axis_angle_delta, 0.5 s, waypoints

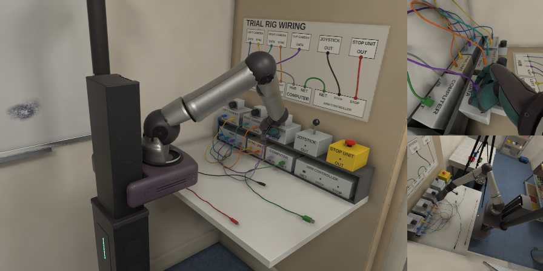R 683 31 160, 69 -1 -72, 2 100 0, 5, tips 17 32 106, 18 62 108, 6 43 74, -10 40 66, -21 39 60. Base. Camera -447 -806 683, 60 71 -36, 77 -64 4

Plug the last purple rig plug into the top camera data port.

rotation: 0.56 0.75 -0.34 0.5; gripper: 0.0; thumb: 0.3 2.3 -1.4; index: 0.5 -2.4 -1.6; middle: 0.0 0.0 -0.6; ring: 0.0 0.0 -0.5; little: 0.1 0.1 -0.5
